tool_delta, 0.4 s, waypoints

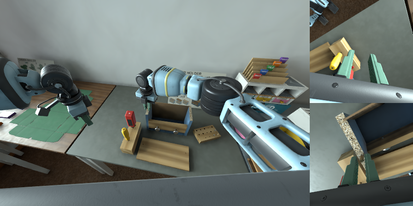R -45 467 431, 0 100 1, 92 1 -39, 15. L -296 375 274, 0 100 0, -62 0 78, 30. Base. Head -3 45. Camera 1424, 0 70 71, 100 0 0

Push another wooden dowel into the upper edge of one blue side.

R501501486500500500500 L500500500 B500500500
